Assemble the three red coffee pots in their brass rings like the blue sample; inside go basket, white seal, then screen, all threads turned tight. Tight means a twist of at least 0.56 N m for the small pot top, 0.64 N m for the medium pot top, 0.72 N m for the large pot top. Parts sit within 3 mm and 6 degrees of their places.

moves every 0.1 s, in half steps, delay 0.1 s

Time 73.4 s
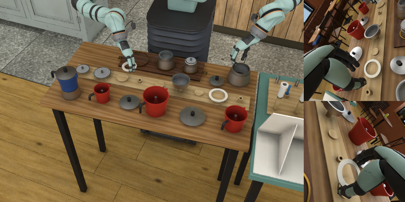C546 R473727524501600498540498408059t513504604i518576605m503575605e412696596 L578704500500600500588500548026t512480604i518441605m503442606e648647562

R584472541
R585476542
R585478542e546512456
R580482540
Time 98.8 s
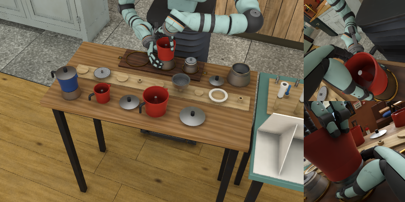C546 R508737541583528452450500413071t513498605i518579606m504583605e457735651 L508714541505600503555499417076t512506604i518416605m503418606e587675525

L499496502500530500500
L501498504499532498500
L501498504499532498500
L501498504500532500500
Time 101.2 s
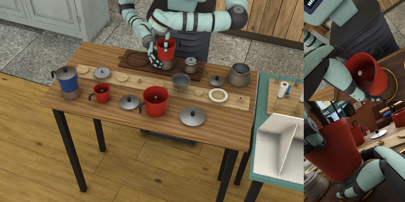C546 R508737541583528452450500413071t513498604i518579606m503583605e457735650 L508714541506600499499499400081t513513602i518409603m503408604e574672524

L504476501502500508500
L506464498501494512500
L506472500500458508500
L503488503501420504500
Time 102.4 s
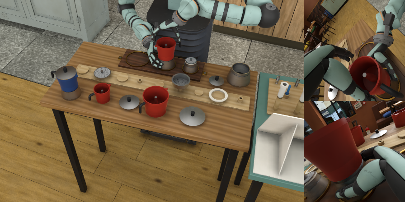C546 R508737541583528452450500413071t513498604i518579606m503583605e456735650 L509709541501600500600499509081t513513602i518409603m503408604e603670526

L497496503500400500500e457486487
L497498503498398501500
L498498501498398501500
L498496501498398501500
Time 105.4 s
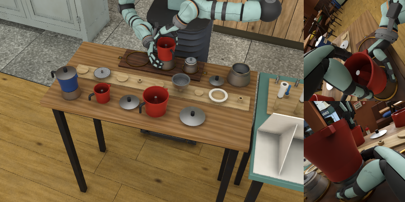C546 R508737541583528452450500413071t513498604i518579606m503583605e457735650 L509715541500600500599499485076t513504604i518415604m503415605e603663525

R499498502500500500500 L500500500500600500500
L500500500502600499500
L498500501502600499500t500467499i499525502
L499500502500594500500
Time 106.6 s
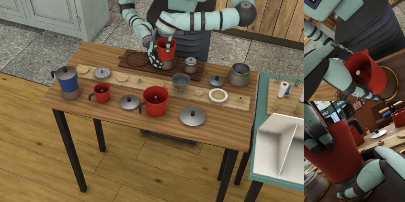C546 R508737541583528452450500414071t513498604i518579606m503583605e457735651 L509716541500600500504500400076t513504604i518415604m503415605e578666523

Lt499467499m502513500
hold
L501500502500500500500t499475500i499519502m501510500
Lt500492501i500506501m500504500
Lt500501500i500499500m499500500
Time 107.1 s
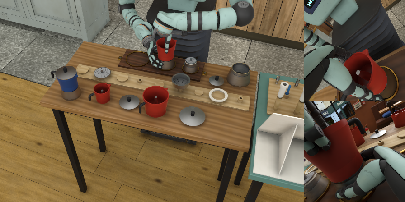C546 R508737541583528452450500414071t513498604i518579606m503583605e457735651 L509716540500600500502500400078t513504604i518414604m503414605e578666523

Lt500502500m500499500
Lt500502500i500499500m500498500
L501498502m500498500
Lt501504499i500497500m500495499
Lt501507498i500495498m501494498
Lm501497499
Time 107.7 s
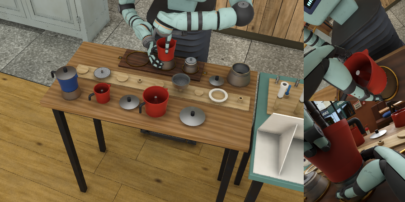C546 R508737541583528452450500414071t513498604i518579606m503583605e457735651 L509716541500600500502500400081t513509603i518409603m503410605e578666523

Lt500503499i500498499
Li500500501
Lt500499500
Li500502501
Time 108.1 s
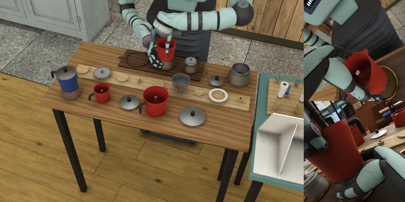C546 R508737541583528452450500414071t513498604i518579606m503583605e457735651 L509716541500600500502500400081t513514602i518407603m503408604e578666523

L499496502
L501492502
L501474502
L501458502500494500500
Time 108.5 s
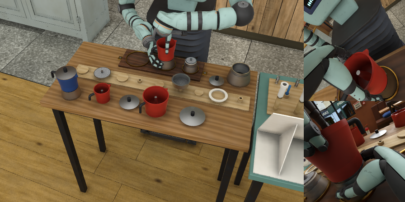C546 R508737541583528452450500414071t513498604i518579606m503583605e457735651 L509713541500600500502500400081t513513602i518408603m503408604e578665523

L501468502500458500500
L501486504500420500500
L503496503500404500500
L501498502500400500500
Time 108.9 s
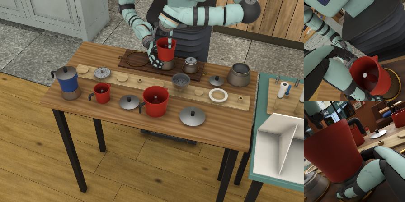C546 R508737541583528452450500414071t513498604i518579606m503583605e457735651 L509709541500600500541500409081t513513602i518408603m504408604e590663523

L499498502500398500500
L499498502501400502500
L501498504499400502500
L501498504499400502500
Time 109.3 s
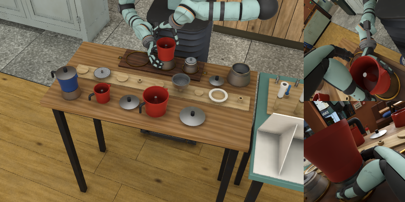C546 R508737541583528452450500414071t513498604i518579606m503583605e457735651 L509710541501600499596498473081t513514602i518408603m504408604e602656525

L499498504501402502500
L497496505501400502500
L497496503499400502500
L496496501498400501500
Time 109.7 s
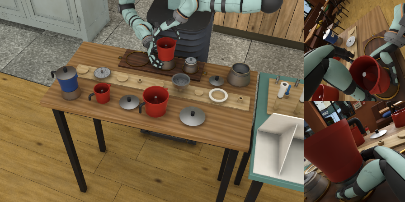C546 R508737541583528452450500414071t513498604i518579606m503583605e457735651 L509710541501600501593499537081t513514602i518408603m504408604e598653524

L497496503498398501500
L497496503498400501500
L497496503498400499500
L498500501497408497500
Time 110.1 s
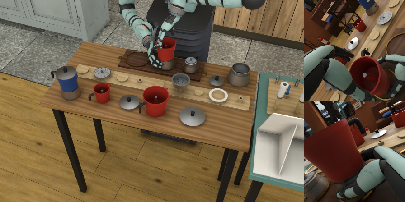C546 R508737541583528452450500414071t513498604i518579606m503583605e457735651 L508710541500600502541498591081t513514602i518408603m504408604e576643524

L500520500496442499500
L501538502498478499500
L502528501
hold
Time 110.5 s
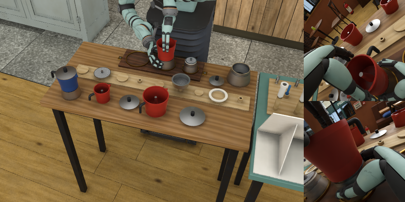C546 R508737541583528452450500414071t513498604i518579606m503583605e457735651 L508716541500600500506500600081t513514602i518408603m504408604e565641526

hold
Lt499497501i500503501m500502501
Lt499492502i500509502m500508501
Lt500488502i500512502m500511501
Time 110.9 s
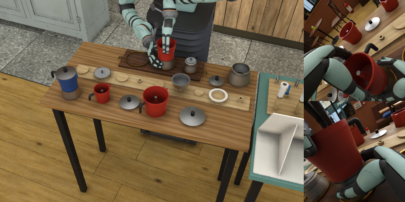C546 R508737541583528452450500414071t513498604i518579606m503583605e457735651 L508716541500600500506500600081t513509603i518413604m504413605e565642526

Lt500491502i500497499m500511501
Lt500505499m500506501
Lt500485502i499512502m500503500
Lt501471501i499523503m500507500
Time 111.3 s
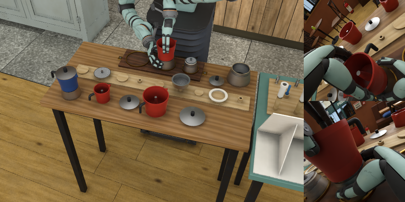C546 R508737541583528452450500414071t513498604i518579606m503583605e457735651 L508716541500600500506500600081t513508604i518412604m504417605e565641526

Lt501461499i499527502m500511500
L501498502500508500500i500523502m500513500
L501498502500544500500
L501500502500580500500
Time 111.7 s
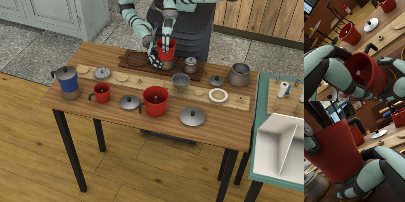C546 R508737541583527452450500414071t513498604i518579606m503583605e457735650 L508715541501600500521500598076t513504604i517415604m503416605e570644524

L502500501500596500500
L502500501500600500500
L501500502501602502500
L501500502502602501500
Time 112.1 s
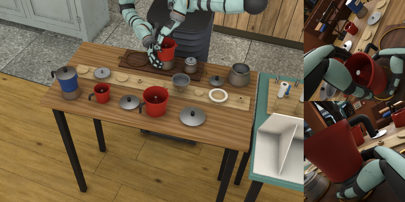C546 R508737541583528452450500414071t513498604i518579606m503583605e457735651 L509716541501600500587499550076t513504604i517415604m503416605e593655523

L502502501502602499500
L501502502502600499500
L500500500502596499500
L499500498500592500500
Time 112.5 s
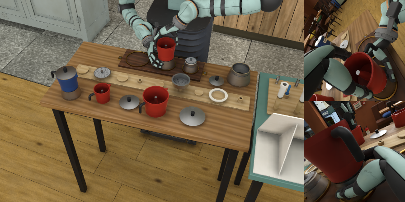C546 R508737541583528452450500414071t513498604i518579606m503583605e457735651 L509716541501600499598499478076t513504604i518414604m503416605e600651525

L500500500500594500500
L501500502502598499500
L499500502502600499500t499466499
L499500502502600499500
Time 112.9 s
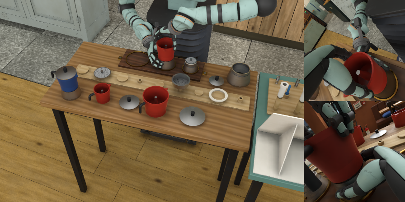C546 R508737541583528452450500414071t513498604i518579606m503583605e457735651 L509716541499600500557500418076t513504604i518414604m503416605e593659523

L499500502499602498500
L499500502499598498500
L499500502499566498500
L499500502500528500500
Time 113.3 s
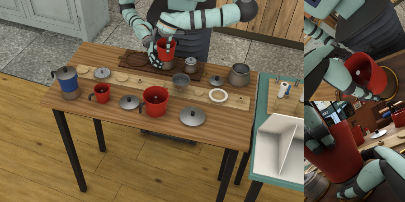C546 R508737541583528452450500414071t513498604i518579606m503583605e457735651 L509716541500600501505501400076t512504604i518415604m503416605e578661523

hold
hold
L501500502498500499500t501471500i500521502m500512500
Lt500488501i500509501m500505500
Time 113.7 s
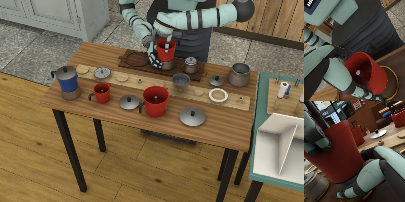C546 R508737541583528452450500414071t513498604i518579606m503583605e457735651 L509716541499600500502500400076t512504604i518414604m503416605e577661523

Lt500501500i500500501m500499500
Li500499500m500499500
L501498504t500502500i500499500m500499500
Lt500501500m500498500
Lt500502500i500499501m500496500
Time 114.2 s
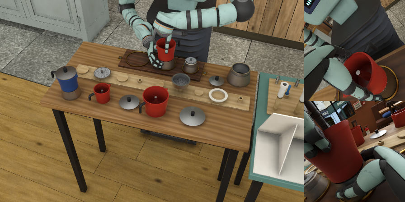C546 R508737541583528452450500414071t513498604i518579606m503583605e457735651 L509716541500600500502500400081t512508604i518411603m503413605e577661523

Lt500507498i500495498m500494498
Lt501507498m500496499
Lt501504498i500497499
Lt501500499i500500501
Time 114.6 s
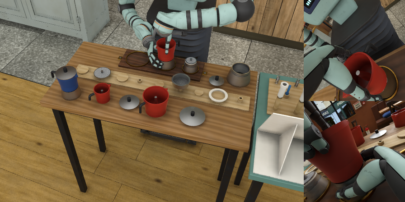C546 R508737541583528452450500414071t513498604i518579606m503583605e457735651 L509716541500600500502500400081t513515602i518406602m503408604e577661523

Lt500499500i500502501
hold
Lt501500500
L500496500t500499500
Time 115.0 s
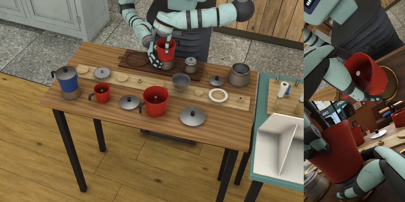C546 R508737541583528452450500414070t513498604i518579606m503583605e457735651 L509716541500600500502500400081t513513602i518408603m503408604e577661523

L500478500i500499499
L500458500500498500500t499500500i500499499e504468499
L501464502500466500500i500499499
L501484502500424500500
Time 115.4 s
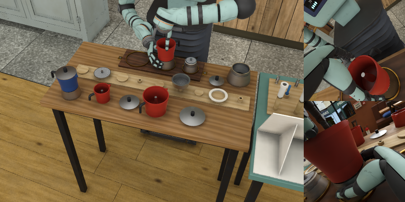C546 R508737541583528452450500413071t513498604i518579606m503583605e457735651 L508710541500600499521499402081t512513602i518411604m503408604e580657522

L502496501500404500500
Rt499530499i498481501m501486501 L502498501500402500500e575482508
L501496502501400502500
L499496502501400502500
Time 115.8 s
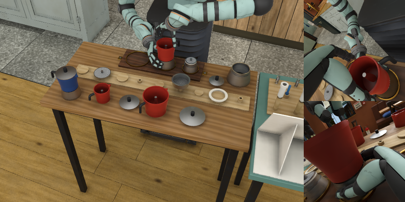C546 R508737541583528452450500414071t513498604i518579606m504583606e457735651 L509710541501600499577499436081t512513602i518412605m504408604e596652524

L499498504501404502500
L499498504499410502500
L500496506500414500500
L499496504501412502500e491500498
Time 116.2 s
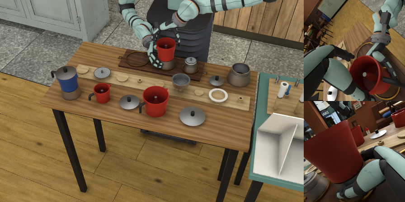C546 R508737541583528452450500414071t513498604i518579606m504583606e457735651 L509710541502600500600498508081t512513602i518412605m504408604e599641526

L499496502499408502500
L496496501499404502500
L496496501498400501500
L497496503498400499500
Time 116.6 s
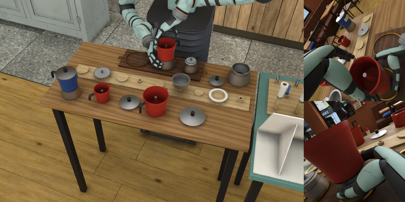C546 R508737541583528452450500414071t513498604i518579606m504582606e457735651 L509710541500600501574499567081t512513602i518412605m504408604e589642524

L499496502498400499500
L499496502498400499500
L499506502497416497500
L501528502497456497500
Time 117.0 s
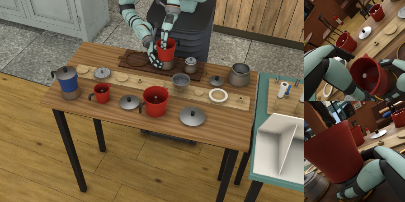C546 R508736541583527452450500414071t513498604i518579606m504583606e457735650 L508712541500600501509499600081t512513602i518412604m504408604e566632528

L502536501498488499500
L502520501
Li500496498
L501500504i500497498
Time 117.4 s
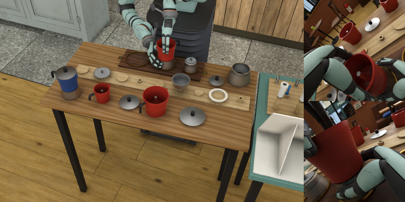C546 R508737541583528452450500414071t513498604i518579606m504582606e457735651 L508716541500600500507500600081t512513602i518409604m504408604e562634528

Lt500496502i500501501m500505501
Lt500491503m500510501
Rt500530499i499480500m499487499 Lt500489502m500511501
Lt500495501m500506500
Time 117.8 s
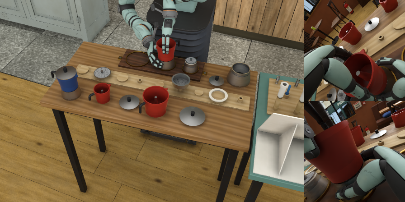C546 R508737541583528452450500414071t513498604i518579606m504582606e457735650 L508716541500600500507500600081t513508604i518409604m504416605e562635528

Lt500501500i499503501m500501500
Lt500490502i499511503m500505500
Lt501476503i499517504m500509501
Lt501469502i499519503m500511500
L501498502500514500500i499518503m500511500
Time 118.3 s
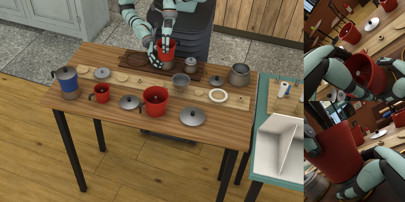C546 R508736541583528452450500413071t513497604i518578606m504582606e457735650 L508716541500600500509500600078t513506604i518414605m503417605e562635528

L502498501500552500500t500466502i499522503m500517499
L502500501500584500500m501517499
L502500501500594500500
L502500501500596500500e611536489
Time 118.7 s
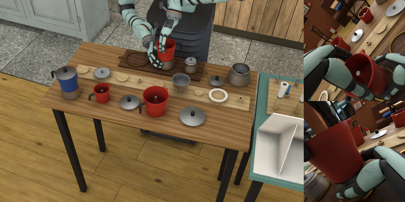C546 R508736541583528452450500414071t513497604i518578606m504582606e457735650 L508716541501600500564500577078t514507604i518415605m503417605e579643524

L502502501500596500500
L502502501502596499500t498466502i500519503m501516499
L504502501502598499500e551480512
L502502501502594501500e512454513
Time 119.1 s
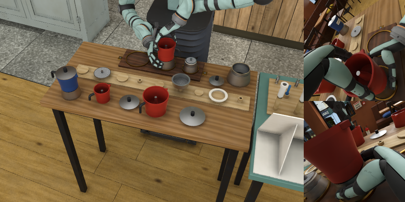C546 R508736541583528452450500414071t513497604i518578606m504582606e457735651 L509716541502600499597499523078t513506605i518414605m503417605e595643525

L502502499502580501500
L499502498501566502500e490480503
Re493498498 L499500498500560500500e506538492
L500500500500554500500
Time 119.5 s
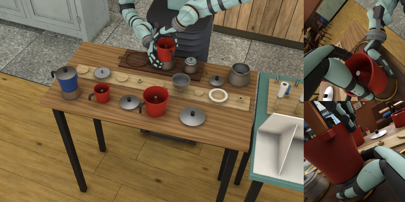C546 R508736541583527452450500414071t513497604i518578606m503582606e457734650 L509716541501600499595499470079t514507605i519414605m503417605e595639526

L500500500502550501500t496466501i499521503
L500500500502546499500
L499500502500540500500
L499500502500522500500
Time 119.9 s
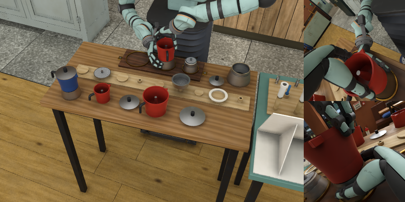C546 R508737541583528451449500414071t513497604i518578606m504582606e457735651 L509716541500600500579500439078t516506605i517414605m502417605e595649524

Lt493467501m503517499
L499500502500504500500
Lt491467501
hold
L501500502500510500500
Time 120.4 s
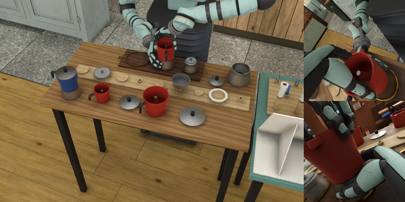C546 R508737541583528451449500414070t513497604i518578606m503582606e457735651 L509716541500600500579500438078t515507605i518414605m503417605e594649524

L501500502500528500500t490466501i500520503m502516499
L501500502500542500500
L498500501500548500500
L498500501502542499500
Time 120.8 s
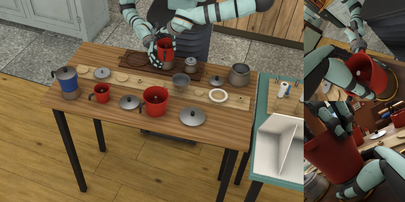C546 R508736541582528451449500414069t515499605i518578606m503582605e457735651 L509716541499600499561500421079t514507604i517414605m503417605e591653523

L499500502502524499500t490465501m503516499
Rt496529498i500480500
Lt488465500i501519503
hold
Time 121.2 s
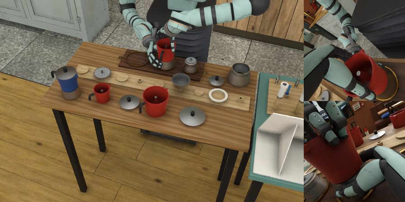C546 R508736541582528450448500415069t515499605i518579606m503582605e458735651 L509716541499600500555500416078t514507604i518415605m503418605e590655523

Rt497517500i500488500m500493500 Lt495480503i501511503m502509500
Rt499503500i500498500m500499500 L499500504499506498500t499497501i500502501m500502500
Rt500499500i500501500m500501500 Lt500501500i499500500m500499500
Rt500498500m500501500 Lt499500499i500501500m500498500
Rt500498501i500501501m500501501 Lt498501499i500501500m500497500
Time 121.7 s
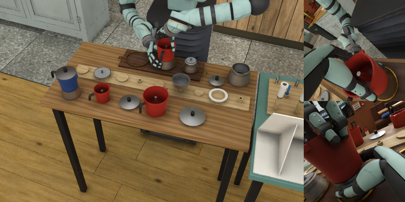C546 R508737541583528451449500414073t516497604i518581605m503584605e457735651 L509716541500600500554500416081t517512603i517411604m502417605e589654523

Rt500498501m500502501 Lt498501499i501500500m500497500
Rt499493499i499507499m500507500 Lt497505497i501493497m500491498
Rt498491496i499512495m500509497 Lt496507496i501492495m501491497
Ri499513494m500506497 Lt498505497i501492495
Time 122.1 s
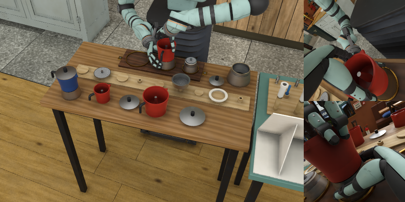C546 R508737541583528452450500414081t515492604i518586605m503589606e456735650 L509716541500600500553500415081t514514601i517409604m502411605e589655523

Rt498496498i500506497m500503498 Lt499501499i500495496
Ri501500500 Lt502498501i500498498
Rt499499500 Lt501498502i500501500m500499500
Lt500499501
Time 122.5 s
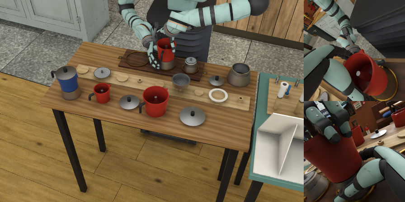C546 R508737541583528452450500413081t513486602i518593602m503593603e456735650 L509716541500600500553500415081t514516600i518405601m503406603e589655523

hold
hold
hold
hold
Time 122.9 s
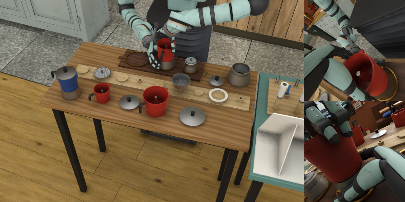C546 R508737541583528452450500413081t513486602i518593602m503593603e456735650 L509716541500600500553500415081t513516601i518406602m503405603e589655523

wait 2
R501496502 L501496502
hold
R501496502 L501496502
R495494504 L501484502
R480490512 L502456501500498500500e505468503
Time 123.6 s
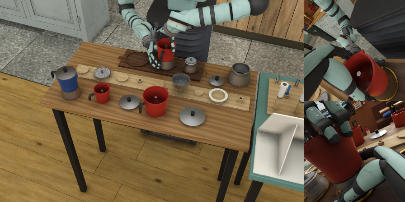C546 R507736541583528452450500413081t512485601i518593602m503593603e456735651 L509715541500600500553500415081t513516600i518406602m503405603e589654523

R463486523 L516438498500490500500t500496502i500504502m500504502
R451478533 L549446490500478500500t500494502i500505502m500503501
R449474533499498502500 L579466480500468500500t500499500i500503501m500501500
R456470527499494511500 L597488475500464500500t500497501i500503501m500501500
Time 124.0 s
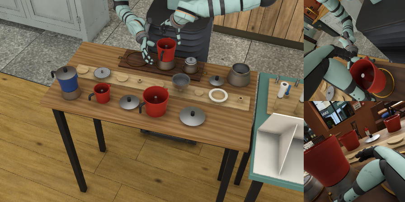C546 R497732547583528452450500413081t512485601i518593602m503593603e445730656 L518704538500600499565500424081t513512602i518410603m503408604e602646526

R468472519501490518500 L601504474500462500500t500488503i500508503m500505501e606486545
R480476510501486525500 L601512474502462499500t500477504i500515504m500509502
R478478504502484529500 L599514474502464499500t500504499i500497499m500499500
R461474501504486528500 L597514475499464498500t500510498i500493498m500497500
